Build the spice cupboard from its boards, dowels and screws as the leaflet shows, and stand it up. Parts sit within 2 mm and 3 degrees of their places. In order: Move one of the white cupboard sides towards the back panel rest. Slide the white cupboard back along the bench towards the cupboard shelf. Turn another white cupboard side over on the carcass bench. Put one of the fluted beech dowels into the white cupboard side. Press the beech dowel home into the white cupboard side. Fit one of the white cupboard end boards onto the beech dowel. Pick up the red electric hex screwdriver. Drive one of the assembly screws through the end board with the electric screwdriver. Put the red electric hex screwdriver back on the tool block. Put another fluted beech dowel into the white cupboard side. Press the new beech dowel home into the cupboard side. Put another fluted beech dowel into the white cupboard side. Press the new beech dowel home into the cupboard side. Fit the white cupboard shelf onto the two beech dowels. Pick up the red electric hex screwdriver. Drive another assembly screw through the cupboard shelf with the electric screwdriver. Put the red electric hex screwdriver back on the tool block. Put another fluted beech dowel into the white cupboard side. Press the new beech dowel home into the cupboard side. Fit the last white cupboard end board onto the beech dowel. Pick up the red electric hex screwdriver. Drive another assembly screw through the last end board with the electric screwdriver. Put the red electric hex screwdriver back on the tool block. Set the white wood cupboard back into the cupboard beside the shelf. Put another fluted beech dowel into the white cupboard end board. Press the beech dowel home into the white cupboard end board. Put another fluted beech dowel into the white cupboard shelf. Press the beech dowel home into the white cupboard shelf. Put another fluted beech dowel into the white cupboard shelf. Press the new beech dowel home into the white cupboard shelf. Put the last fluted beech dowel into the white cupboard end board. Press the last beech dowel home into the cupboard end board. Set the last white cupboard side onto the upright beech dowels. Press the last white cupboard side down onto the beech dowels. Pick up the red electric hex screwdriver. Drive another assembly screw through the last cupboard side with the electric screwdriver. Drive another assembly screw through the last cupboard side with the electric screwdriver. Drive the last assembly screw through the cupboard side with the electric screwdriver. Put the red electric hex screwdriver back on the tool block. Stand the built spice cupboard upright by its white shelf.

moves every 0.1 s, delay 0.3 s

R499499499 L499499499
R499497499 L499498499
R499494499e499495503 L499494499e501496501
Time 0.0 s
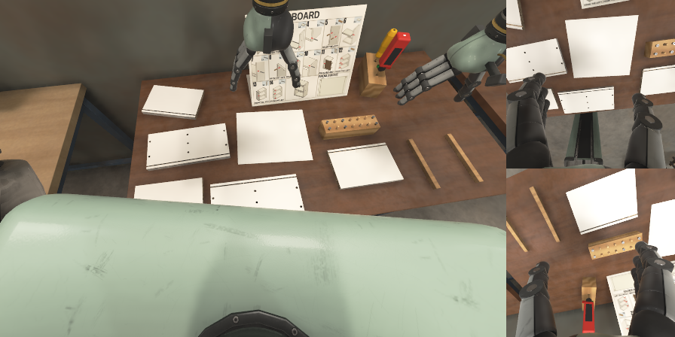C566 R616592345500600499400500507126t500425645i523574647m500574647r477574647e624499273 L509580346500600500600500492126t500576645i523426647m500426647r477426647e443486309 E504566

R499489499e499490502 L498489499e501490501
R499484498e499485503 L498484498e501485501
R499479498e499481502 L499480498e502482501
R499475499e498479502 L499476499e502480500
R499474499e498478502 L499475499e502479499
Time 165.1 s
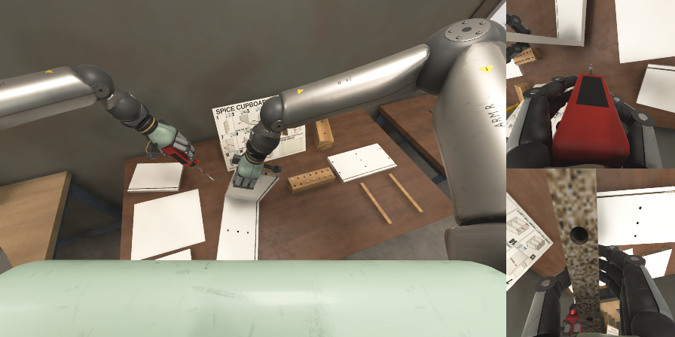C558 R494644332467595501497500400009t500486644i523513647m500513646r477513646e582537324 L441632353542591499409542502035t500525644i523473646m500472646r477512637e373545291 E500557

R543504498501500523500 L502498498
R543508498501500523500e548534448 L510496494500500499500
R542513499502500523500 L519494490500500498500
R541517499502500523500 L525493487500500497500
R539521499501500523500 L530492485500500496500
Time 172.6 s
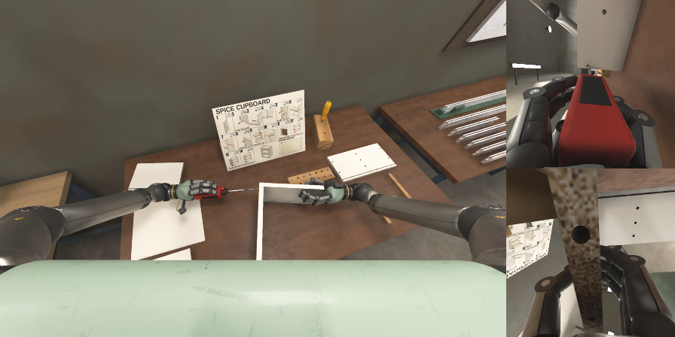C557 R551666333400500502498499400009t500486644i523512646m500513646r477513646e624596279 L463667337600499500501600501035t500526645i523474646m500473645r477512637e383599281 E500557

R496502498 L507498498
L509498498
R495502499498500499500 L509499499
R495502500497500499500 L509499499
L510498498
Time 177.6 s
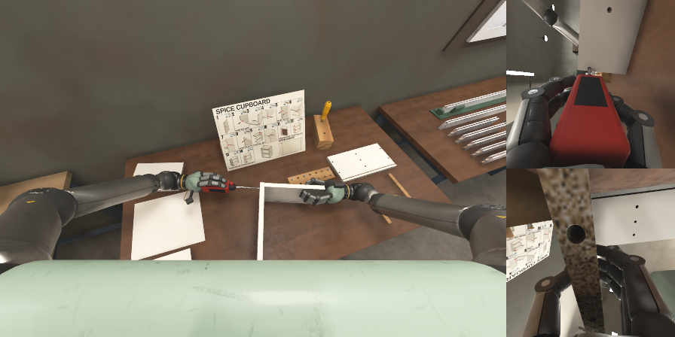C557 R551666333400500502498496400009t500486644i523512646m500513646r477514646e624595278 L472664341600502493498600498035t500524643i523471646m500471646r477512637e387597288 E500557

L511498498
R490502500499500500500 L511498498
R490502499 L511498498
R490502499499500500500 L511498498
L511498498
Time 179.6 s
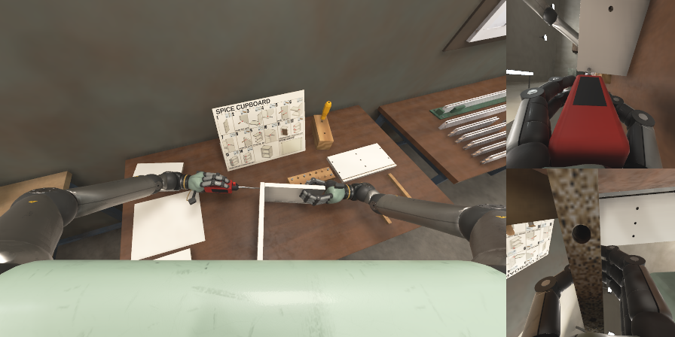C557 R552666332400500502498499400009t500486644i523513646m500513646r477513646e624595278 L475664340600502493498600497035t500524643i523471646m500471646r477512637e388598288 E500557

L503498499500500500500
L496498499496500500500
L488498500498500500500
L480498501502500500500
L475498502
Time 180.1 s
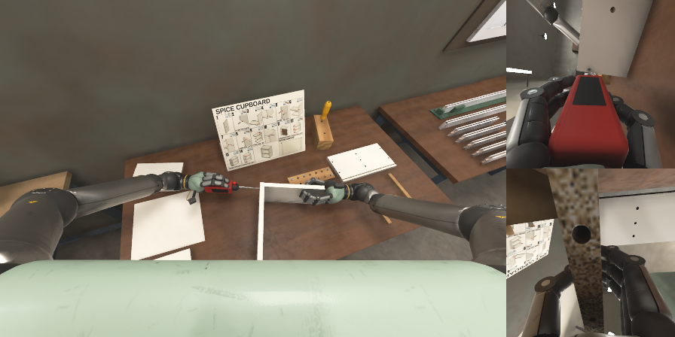C557 R551666332400500502498499400009t500486644i523513647m500513646r477513646e624595278 L475664340600502493497600492035t500524643i523470646m500471646r477512637e387598288 E500557

L474499503
L478499503505499500500
hold
hold
hold
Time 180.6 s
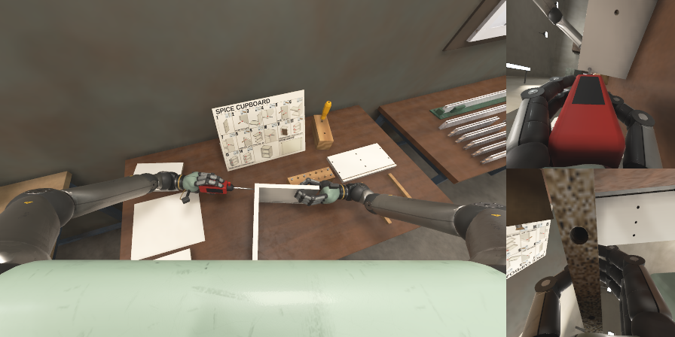C558 R546666332400499501499499400009t500486644i523512647m500513647r477513647e623596279 L469664340600501492497599487035t500524644i523470647m500471646r477512637e386597287 E500557

hold
hold
R494489500500500493500 L490496501501500503500
R488477500501501486500 L479491503501500508500
R480469500501501482500 L475480508502500517500
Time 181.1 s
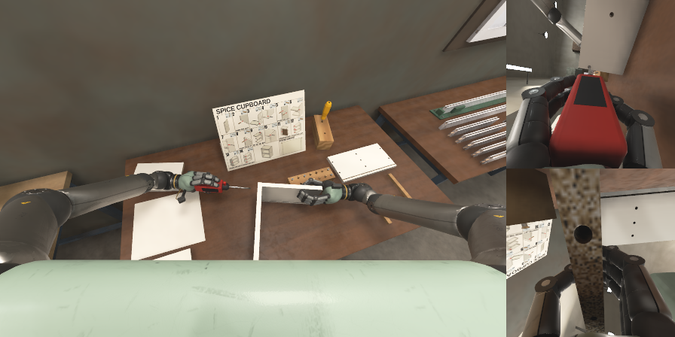C557 R549666332400500502498499400009t500486644i523512647m500513647r477513647e624596279 L465664341600502493498600491035t500524643i523472647m500471646r477512637e386597287 E500557

R473469499500500479500e518444508 L477471510504500525500
R468469498499499478500 L478467511504500530500
R466471497499499477500 L480467510503501532500
R464474498500500477500 L481465512504501534500
R462477499500500477500 L481465512504501534500
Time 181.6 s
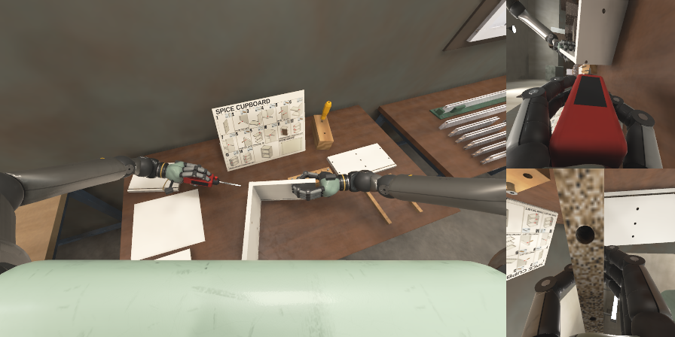C558 R540654332404528503497500400009t500486644i523513647m500513646r477512647e633573282 L455656344595531494469595495035t500524643i523472647m500471646r477512637e375579287 E500557

R461481499499499477500 L482466512503501532500
R459484499500499477500 L483468512502502531500
R458488499500500478500i500476488r500479489e459476549 L486475509502502525500
R457491499500500478500e445475554 L491481507502501518500e514479515
R457494499500499478500e432474553 L496489502500500510500e510486511
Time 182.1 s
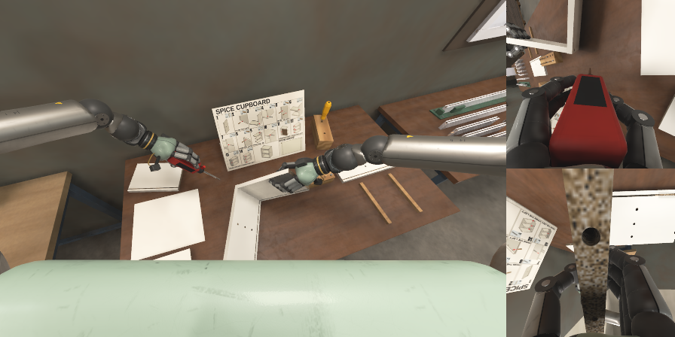C558 R520644332425566501498499400009t500486644i523513647m500513647r477512647e630557292 L443640351561580498420561501035t500524643i523472647m500471646r477512637e370551288 E500557

R456497499500499478500e420475548 L499494500500500503500
R456501500501500478500e413480539
R457505499501500478500e407486529 L500499499500500500500
R459509498500500478500e403491518
R462511499500500479500e403495506 L502497499
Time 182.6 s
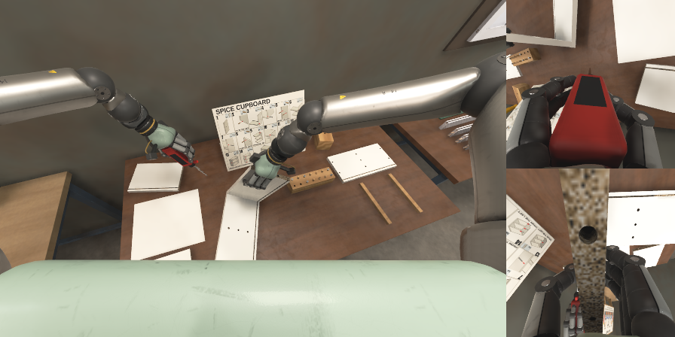C558 R498643332460591500498499400009t500486644i523513647m500513647r477512647e598543318 L440634353541591499409541502035t500524643i523472647m500471646r477512637e374541292 E500557

R469511498500500482500
R478508498501499487500
R489504498501499493500
hold
hold
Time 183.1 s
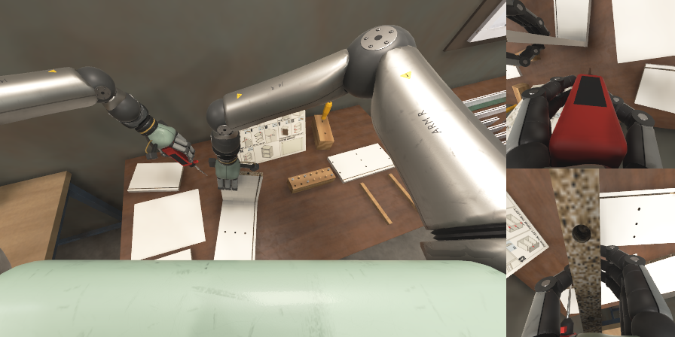C558 R480649333497600499497499400009t500486644i523513647m500513646r477512647e550539326 L440634353541591498409541502035t500524643i523472647m500471646r477512637e375541292 E500557

hold
hold
R500498498502500500500
R500499498501500500500t500523488i500487494m500487495r500488495
Rt500502499i500499500m500499500r500499500
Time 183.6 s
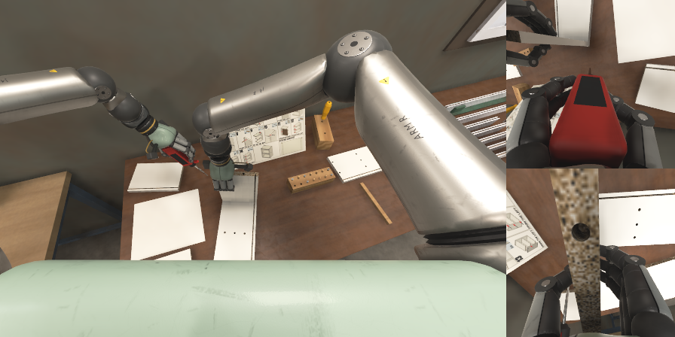C558 R478650333500600500498500400009t500486644i523513647m500513646r477512646e541540325 L440634353541591498409541502035t500524643i523472647m500471646r477512637e374541293 E500557

Rt500499500i500501500m500501500r500501500
hold
Rt500500499i500501500m500501500
Rr500501500
Rt500497499i500504499m500504499r500504499
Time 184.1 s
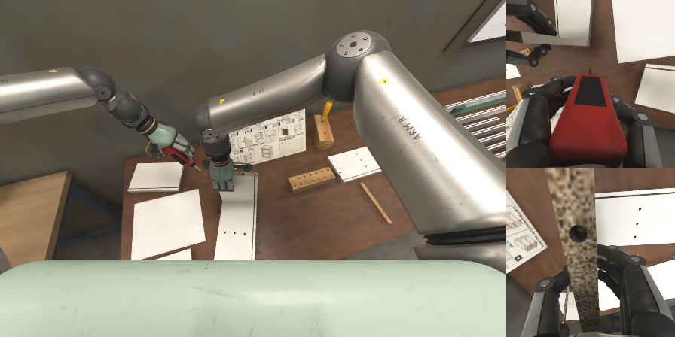C558 R477650333500600500498500400013t500483645i523514647m500514647r477514647e541540325 L440634353541591498409541502035t500524643i523472647m500471646r477512637e374541293 E500557

Rt500491500i500508500m500508500r500510500
Rt500486501i500511500m500511500r500512500
Rt500489501i500510500m500510500r500510500
Rt500494501m500507500r500506500
Rt500498500
hold
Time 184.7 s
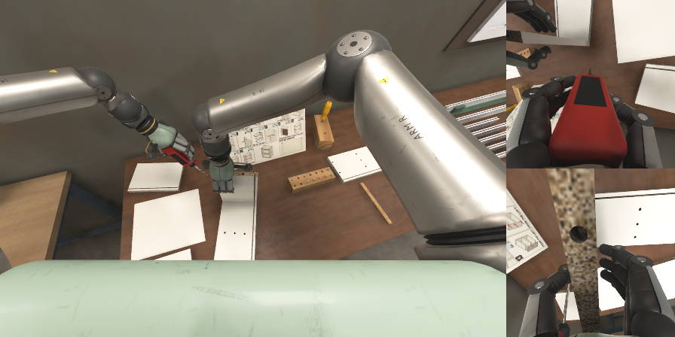C558 R477650333501600500498500400031t500474645i523523647m500523647r477524647e541540325 L440634353541591498409541502035t500524643i523472647m500471646r477512637e374541293 E500557

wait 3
R501491499
R501481499
R502471499
R502464498
R501459498
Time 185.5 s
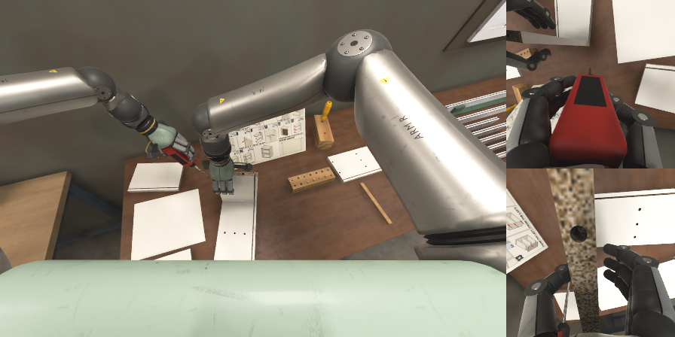C558 R477649333501600500498500400040t500471645i523528647m500528647r477528647e541539325 L440634353541591498409541502035t500524643i523472647m500471646r477512637e374541293 E500557

R501458498
R501460498
R502463498e502477494
R502471499e501481494
R501480499
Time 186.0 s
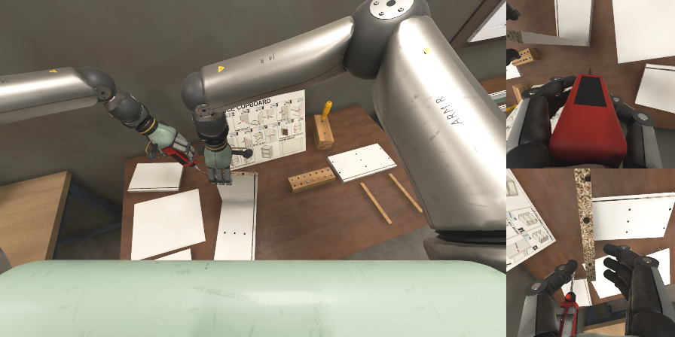C558 R478629333500600501498501400040t500471645i523528647m500528647r477528647e545528323 L440634353541591498409541502035t500524643i523472647m500471646r477512637e374541293 E500557

R501490499
hold
hold
hold
hold
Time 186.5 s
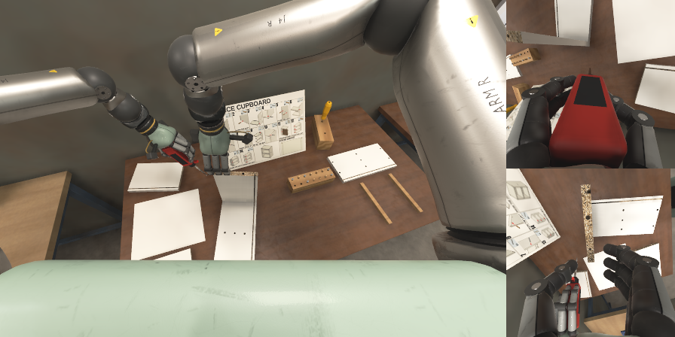C558 R478616333500600500498501400040t500471645i523528647m500528647r477528647e547519321 L440634354541591498409541502035t500524643i523472647m500471646r477512637e374541293 E500557

B502495497
B507487493
B512477489
B516468484
L506498501499500501500 B519460479
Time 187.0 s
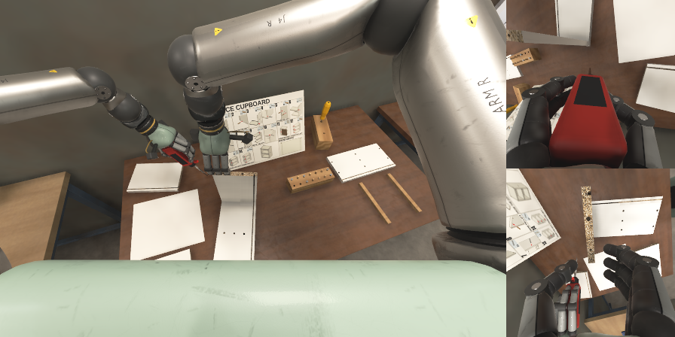C557 R478616333501600500498501400040t500471645i523528647m500528647r477528647e547519321 L441634354542591499409542502035t500524643i523472647m500471646r477512637e375541293 E500557

B523452475
B525447473
B527444471
B528441469
B528440468
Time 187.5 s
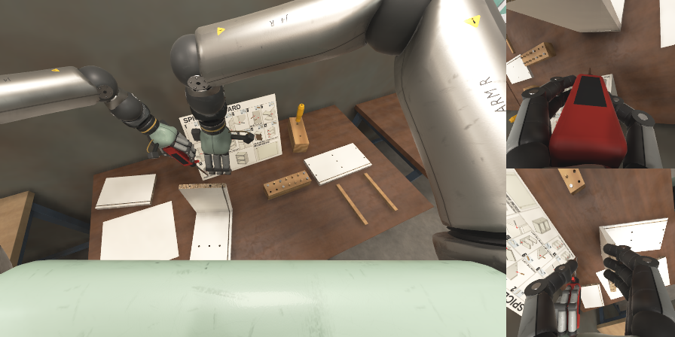C558 R478616333501600500498500400040t500471645i523528647m500528647r477528647e544519320 L441634354541591498409541502035t500524643i523472647m500471646r477512637e372541291 E500557

B528440468
B528442469
B526446472
B523451475
B520457478
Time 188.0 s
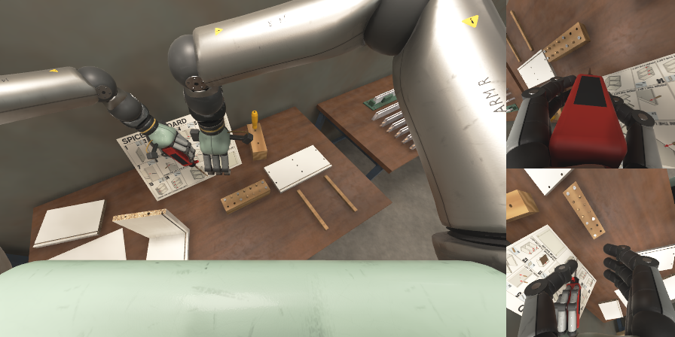C558 R478616333501600500498500400040t500471645i523528647m500528647r477528647e542519319 L440634353541591498409541502035t500524643i523472647m500471646r477512637e371541290 E500557

B517466482
B513474486
B509482490
hold
hold
